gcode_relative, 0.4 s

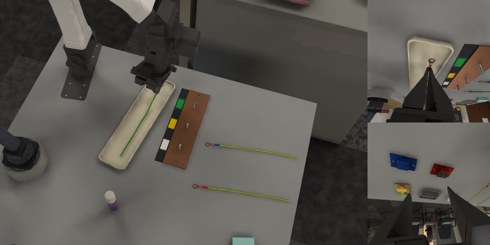R 343 -305 122, 38 12 -92, -33 94 -1, 75. L 287 249 34, -10 -42 -90, 95 -30 3, 3. Camera 435 -393 1035, -6 48 -87, 99 15 2

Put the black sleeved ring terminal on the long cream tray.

T2 G91 G1 X-1.7 Y-0.5 Z-11.0 A-0.1 B1.4 C0.2 S0.0
